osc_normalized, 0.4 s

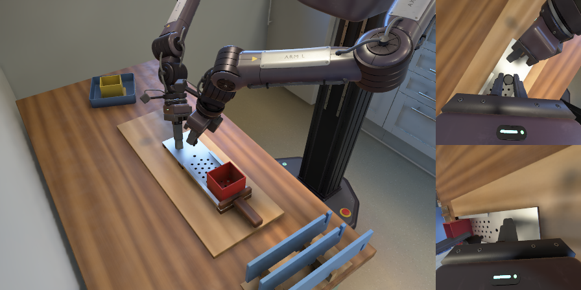R 555 -96 45, 28 48 -83, -10 -84 -53, 0. L 536 -40 106, 16 -36 -92, -91 -42 0, 21. Base. Camera 902 566 718, -44 -59 -67, -80 60 0

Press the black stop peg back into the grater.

[-0.007, -0.003, -0.030, 0.000, 0.000, 0.000, 1.00, -0.006, -0.027, -0.186, -0.007, -0.011, -0.001, 0.99, 0.000, 0.000, 0.000]
